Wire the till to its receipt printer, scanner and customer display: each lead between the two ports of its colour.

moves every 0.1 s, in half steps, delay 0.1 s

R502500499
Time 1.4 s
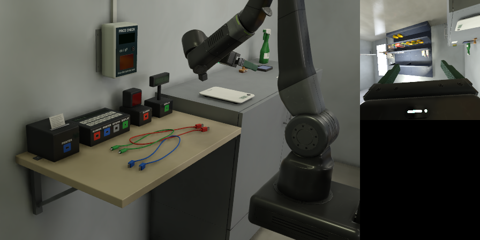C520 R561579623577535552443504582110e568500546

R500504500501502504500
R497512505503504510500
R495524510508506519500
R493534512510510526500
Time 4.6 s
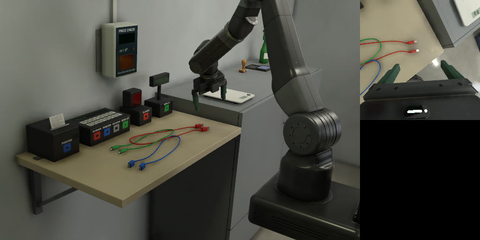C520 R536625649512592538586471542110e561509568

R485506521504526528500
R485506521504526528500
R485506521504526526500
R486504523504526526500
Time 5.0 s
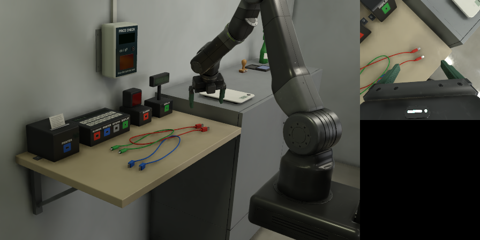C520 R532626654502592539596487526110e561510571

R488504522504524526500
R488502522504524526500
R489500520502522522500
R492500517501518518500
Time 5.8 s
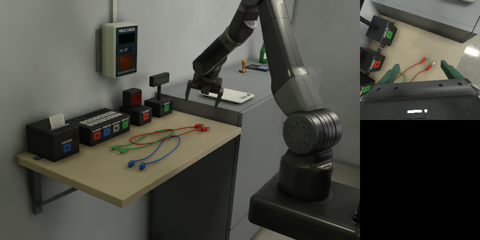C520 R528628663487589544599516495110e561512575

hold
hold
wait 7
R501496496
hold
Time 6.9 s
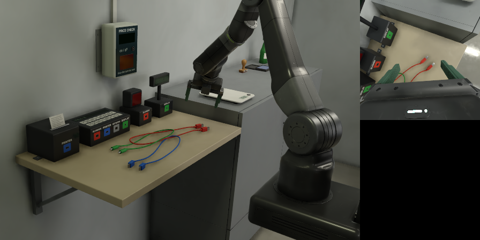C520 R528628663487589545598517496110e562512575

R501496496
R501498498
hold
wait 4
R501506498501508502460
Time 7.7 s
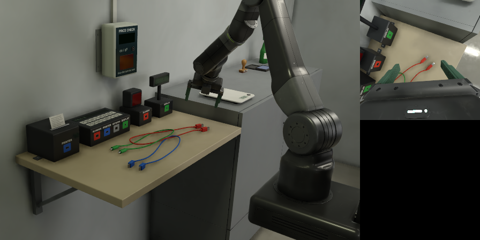C520 R528628663487589545598517496110e562512575

R501514498501518504460
R500518500502526506460
R500520500503530510500
R502520499505532509500
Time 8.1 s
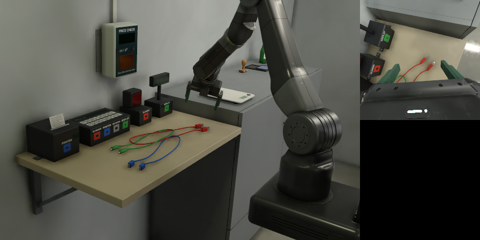C520 R528630663490588546597520484110e560514576

R502518499505534509460
R500520500505534511460
R500520500505534511460
R502520499507536508460
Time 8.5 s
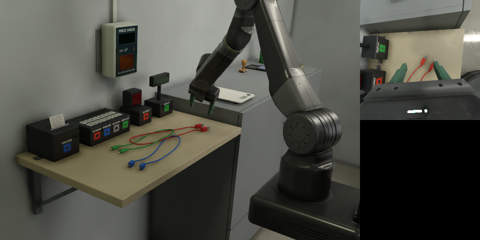C520 R528634663496586551589526464070e557517579

R502518501507536508460
R502518501507534508468
R502518499508534506500
R502520499508534506500
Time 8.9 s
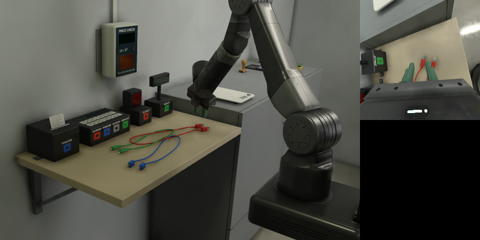C520 R528639664504584555575533443030e554520582

R502520499508532506500
R504520499506528505500
R501518498505520503500
R499514498503512503500
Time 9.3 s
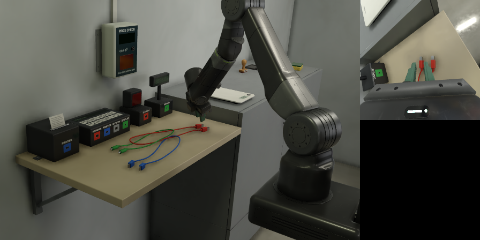C520 R529645664516581557556540427019e549525585

R500508500502508501500
R502504499
hold
hold
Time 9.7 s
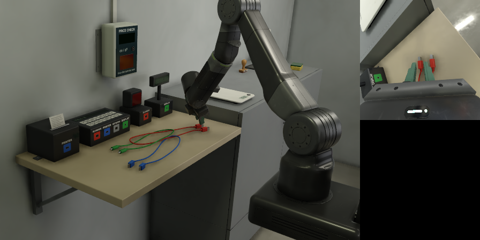C520 R528647664519580557550542424019e547527586

R501498498
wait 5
R501506502500496500500
R499514504501494502500
R501518502
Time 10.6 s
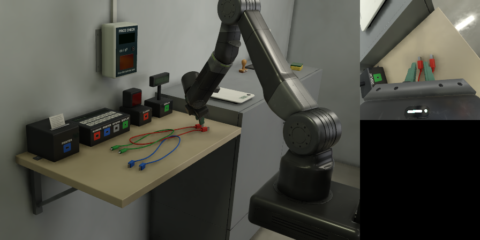C520 R528648664518580557551542425019e547528586

R500520500
R499518498
R500512500
R499506502
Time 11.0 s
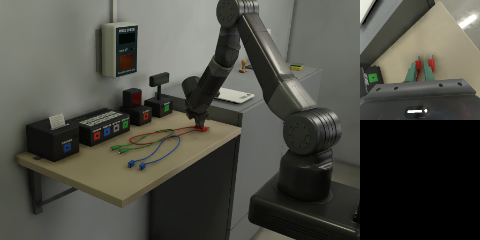C520 R528652665517580558552543426019e547530589

R496506507
R494506508
R494508508
R496510507
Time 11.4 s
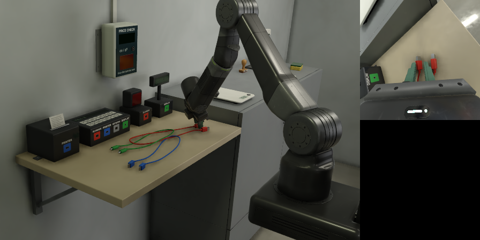C520 R527652666517580558552543426020e546531590

R497508505498500499500
R499502504494500493500
R497504505489500491500
R498504501
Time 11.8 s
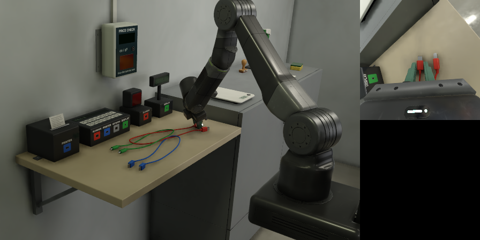C520 R526653668518580557552541425019e545533590

R499502496498500499500
R503502497498500501497
hold
R502502499500500500500
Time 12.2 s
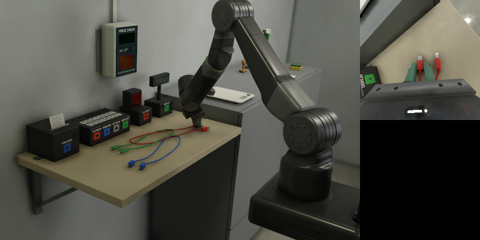C520 R526654668521582553554536424019e543534590

R502502499500500500497
hold
hold
R502502499499500498500
R501502502491500492500
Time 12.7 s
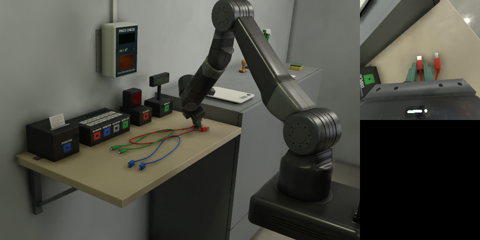C520 R526654668521582553554536423016e543534590

R501504502481500485500
R501506502474500483500
R500506500474500483500
R500506500474500483496
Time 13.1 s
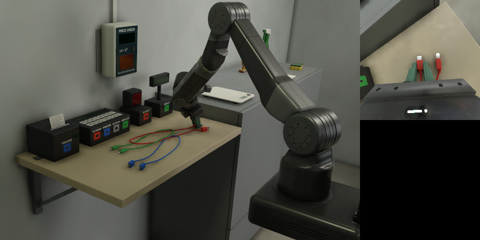C520 R526654669529586542556520420017e540537591

R500506500476500482508
R499506498485500490500
R499504498
hold
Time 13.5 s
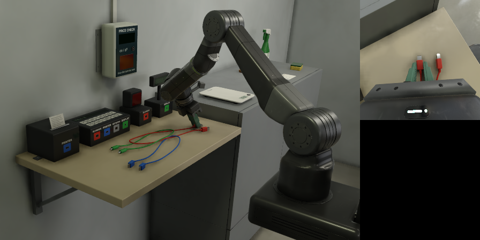C520 R526655669539588527557500418016e537543593

hold
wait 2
R499492498500500500490
R499482498500498500500
R499472498500492500500
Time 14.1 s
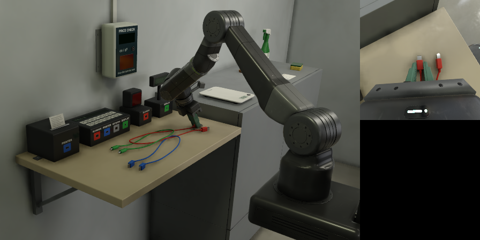C520 R525655669539588527557500418017e537543593

R499468498500484500500
R494468500501474502500
R491470497501466502500
R486472496500464500500
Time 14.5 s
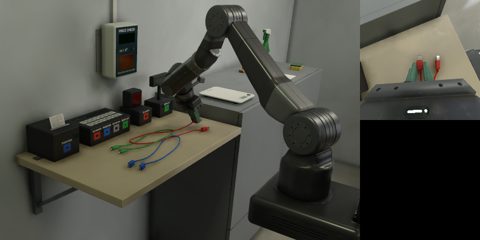C520 R525649669535588531567500426016e540537591

R484474494502464499500
R479480494500466500500
R477480492500466500500
R476486488500464500500
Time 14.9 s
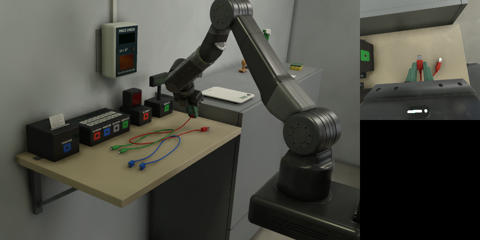C520 R521643668525588540585500447016e542531586

R473488487500464500500
R471492488500464500500
R472494490501464502500
R471496488501466502500
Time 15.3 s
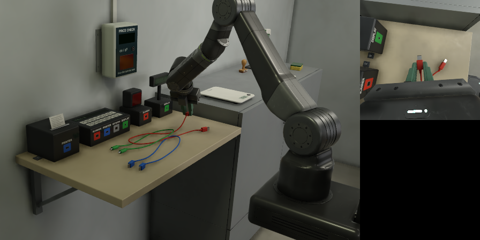C520 R515641666514588545596500472016e543528583

R471496488500466500500
R471498486500464500500
R471498488500464500500
R471498488500464500500
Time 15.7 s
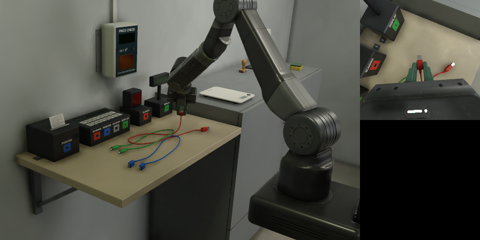C520 R509641664502588547600500495016e544526581

R471500488501464502500
R469500488501466502500
R469502488500466500500
R469504488500464500500
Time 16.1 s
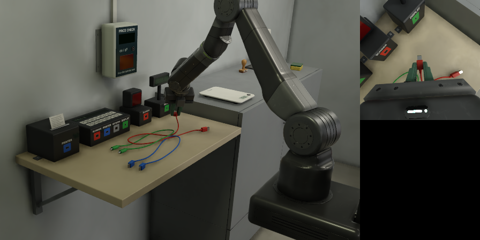C520 R501641662488588546597500525016e544525580

R470504490500464500500
R471504492500464500500
R471506494500464500500
R472508498500464500500
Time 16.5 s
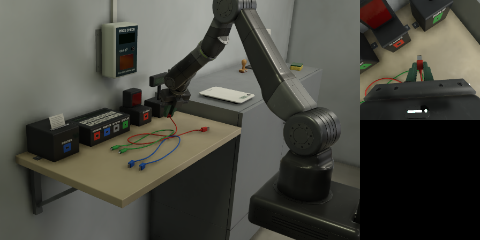C520 R494642660476588541586500551016e543526580

R472510498500464500500
R474512497500464500500
R475512499500466500500
R476512503500470500500
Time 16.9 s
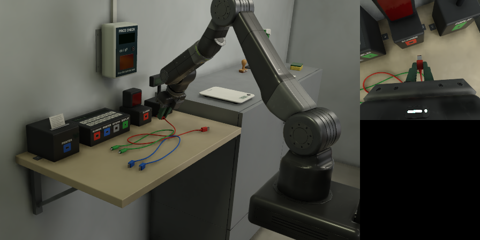C520 R488645660466588533570500572016e542529583

R478514504500476500500
R485510505500484500500
R490506503500492500500
hold
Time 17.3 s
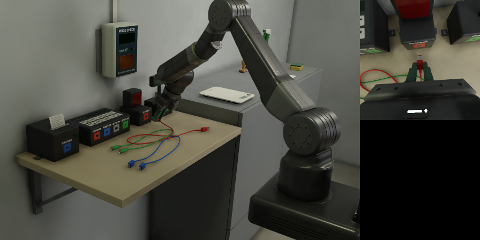C520 R483648661460588526555500583016e541533587

R499498498502498499500
R501498498
hold
hold
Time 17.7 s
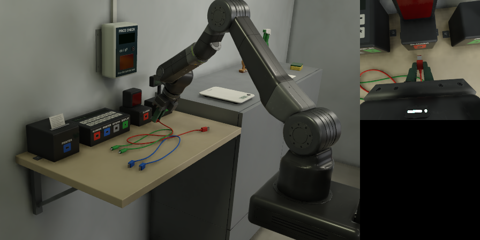C520 R483648662460588526554500584016e540533587

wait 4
R497496505
R491492511
R487494512
R484498511
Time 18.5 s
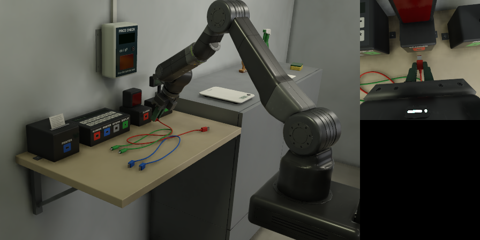C520 R481648664460588526554500584016e540534588

R485500506
R487498506
R491496505
R493496504
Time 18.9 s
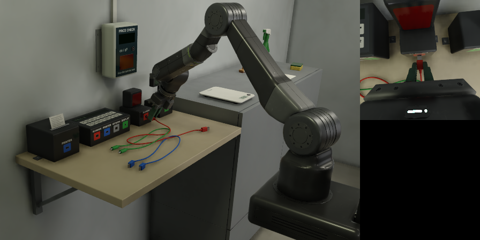C520 R478648666460588526554500584016e538536588

R491498505501500502500
R489502505
R493502504
hold
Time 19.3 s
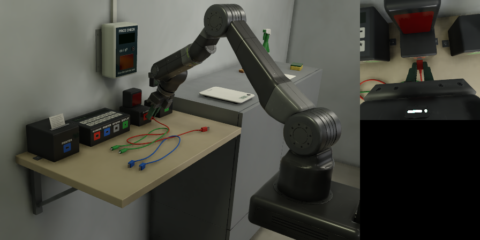C520 R477647667460588525554500584016e538538589

hold
R491502505
R486502508502500501500
R480504510503500503500
R481504512
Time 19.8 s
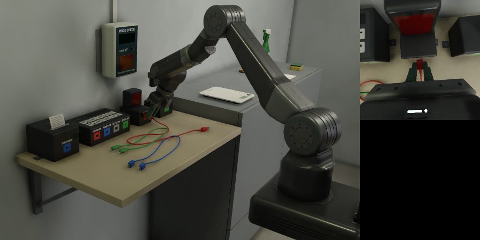C520 R476647667460588525554500584016e537539589

R482504510
R482504510504502505500
hold
hold
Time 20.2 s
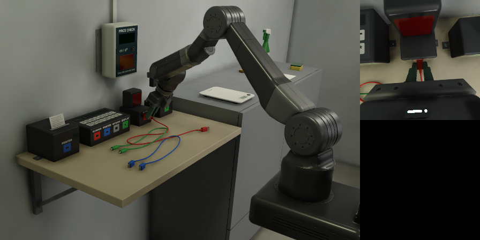C520 R476647667460588525554500584016e537539590

R491502505503500503500
R498500501501500502500
R502498499
R503498497
R503498497500500500500
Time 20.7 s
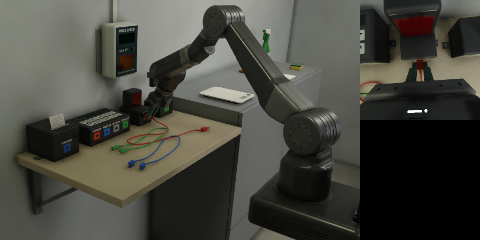C520 R476647667460588525554500584016e537538589

hold
hold
R503498497500500500512
hold
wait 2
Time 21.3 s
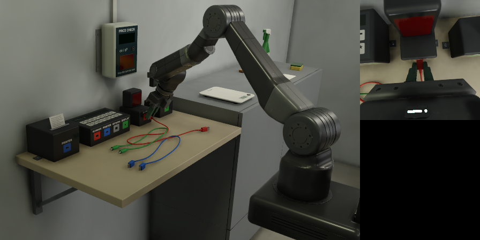C520 R476647667460588525554500584016e537538589

hold
hold
R499498498
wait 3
R508484493
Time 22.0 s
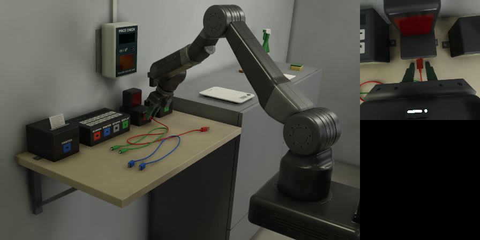C520 R476647667460588525554500584028e537538589

R516470485
R519460473500496500500
R514460464500488500491
R505468455500478500500
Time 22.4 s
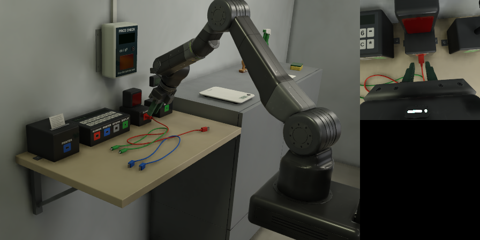C520 R479641663459588524552500586028e540533586

R496478445500470500500
R489486441500466500500
R483492442501464502500
R482498441500464500500
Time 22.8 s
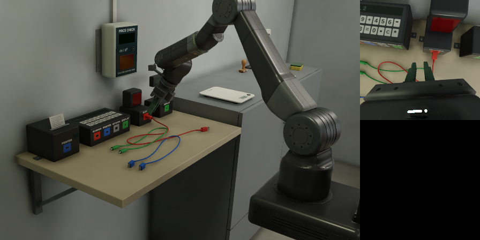C520 R477637652455588515531500595019e543527582

R480500441500464500500
R480500439500464500500
R482500441500466500500
R482498441499466502500
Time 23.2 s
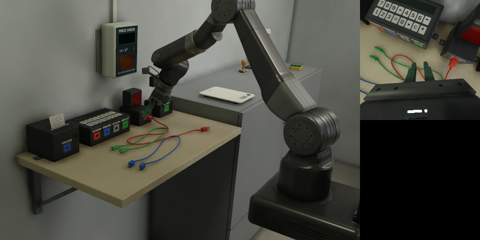C520 R473637640452588504507500600019e542526579

R482498441499464502500
R483500442500464500500
R483500442500464500500
R482500441500464500500
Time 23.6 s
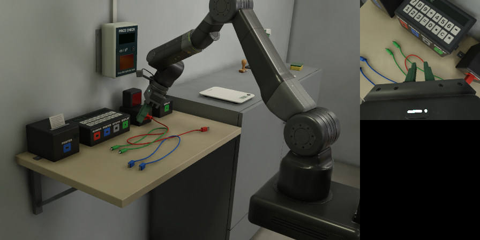C520 R468638626453588489477500597019e540525576

R485498442500466500500
R485498442498466501500
R485500442498464501500
R485502442500464500500
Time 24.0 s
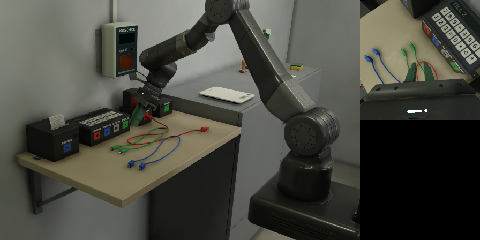C520 R464638614457587476452500588019e537526574

R485504442500464500500
R485508444500464500500
R486514446498466501500
R490522453498472501500
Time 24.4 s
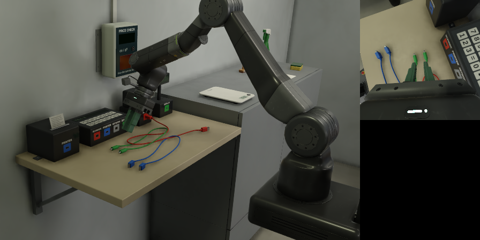C520 R461639601466587466430500571019e533528570

R492528467501478502500
R496524480501486502500
R500516492500494500500
R502506499500498500500
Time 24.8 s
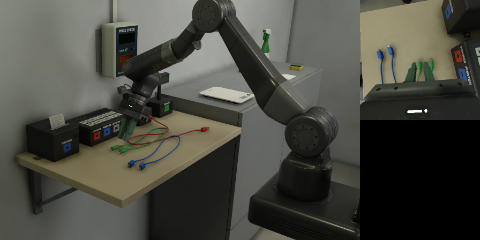C520 R459645595470587461420500560019e528531570

hold
R502498499
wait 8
R502500499
hold
hold
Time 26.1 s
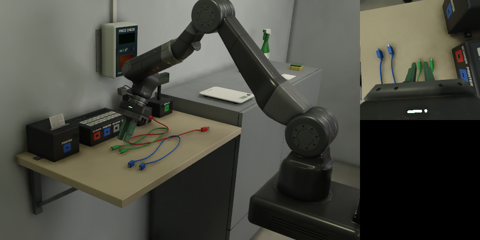C520 R459646595471587461420500560019e527532570

R502498499
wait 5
R503514497500498500500
R503530495
R501534496
R501528498
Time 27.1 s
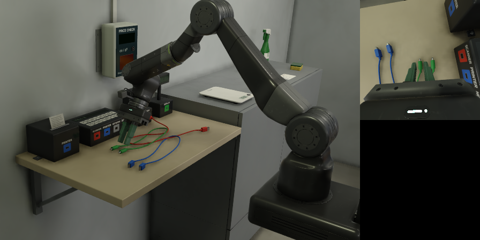C520 R459649595471587460419500559019e526534571

R502522499
R502514499
R502508499
R502504499
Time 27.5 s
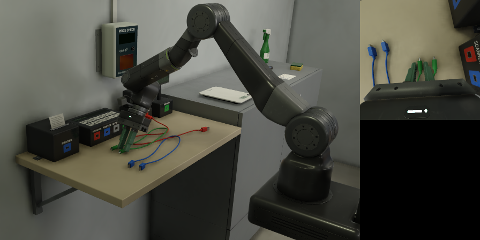C520 R459654595471587460419500559019e524537572

hold
R502498499500500500481
hold
hold
hold
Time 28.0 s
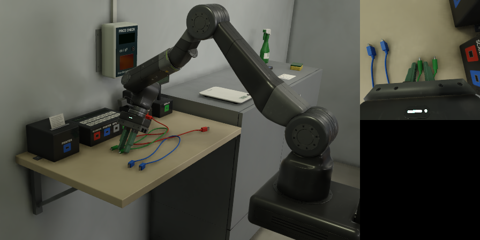C520 R459655595471587460419500559019e524537572

hold
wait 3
R502480499
R503458503
R511440517500508500500
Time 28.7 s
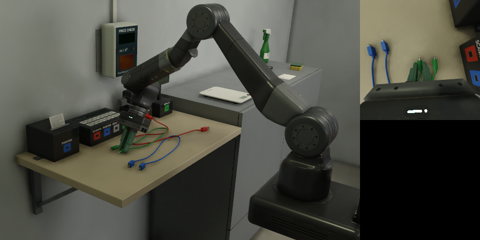C520 R459655595471587460419500559012e525536572

R519436536500516500500
R529452556500524500500
R538474570500532500500
R542490577500534500500
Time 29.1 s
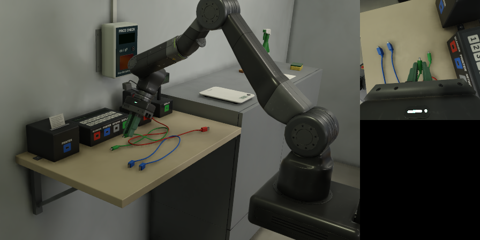C520 R462642600468587463425500566012e532529572

R544496579500534500500
R544500579502536499500
R542500579502536499500
R542500579500534500500
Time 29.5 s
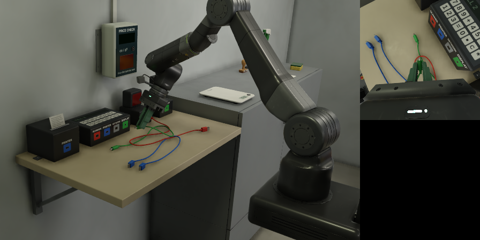C520 R473640620458587474447500585012e539527578

R542500579500534500500
R544498579500534500500
R544498579502534499500
R544500579502534499500
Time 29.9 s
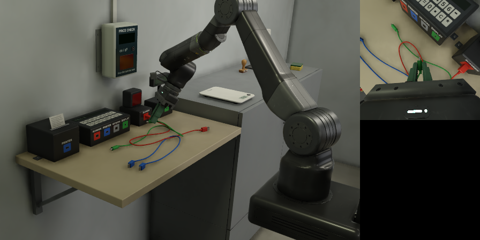C520 R482641637453587485471501596012e546527585

R544498579500534500500
R544498579500536500500
R544498579502536499500
R546498578502534499500
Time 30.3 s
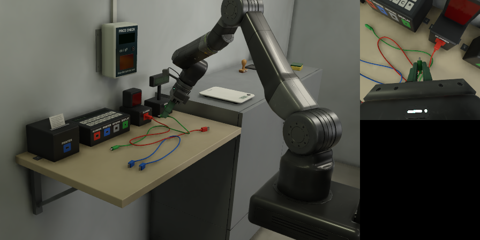C520 R491641653451587496494501600012e551529591

R547498580502534499500
R544500579500534500500
R540502580500534500500
R530512581500534500500
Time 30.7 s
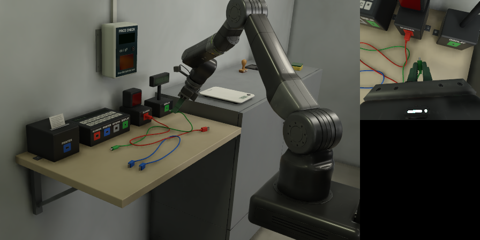C520 R502641673453587511524500597012e555532597

R515520577502534499500
R495526562502530499500
R482528543502522499500
R480522525502514499500
